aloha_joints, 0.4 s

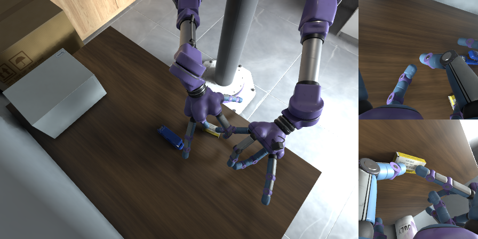R joints 20 1 83 52 -98 -16, 684 -165 52, 34 36 -87, 60 63 50, 73, tips 0 -46 179, 146 0 157, 0 47 179, -146 0 158. L joints 42 -14 33 63 -50 91, 811 -108 65, 50 -71 -49, -8 -61 79, 16, tips 0 18 179, 146 0 157, 0 -18 179, -147 3 157. Camera 973 -255 783, -41 -5 -91, -2 100 -5
[0.740, -0.246, 0.573, 1.100, -0.864, 1.596, 0.08, 0.000, 0.018, 0.179, 0.146, 0.000, 0.157, 0.000, -0.018, 0.179, -0.147, 0.003, 0.157, 0.347, 0.011, 1.448, 0.913, -1.717, -0.272, 0.38, 0.000, -0.046, 0.179, 0.146, 0.000, 0.157, 0.000, 0.047, 0.179, -0.146, 0.000, 0.158]

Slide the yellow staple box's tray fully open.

[0.731, -0.249, 0.578, 1.097, -0.846, 1.570, 0.08, 0.000, 0.018, 0.179, 0.146, 0.000, 0.157, 0.000, -0.018, 0.178, -0.146, -0.002, 0.158, 0.336, 0.027, 1.456, 0.930, -1.717, -0.275, 0.40, 0.000, -0.052, 0.181, 0.147, 0.000, 0.157, 0.000, 0.047, 0.179, -0.146, 0.000, 0.158]
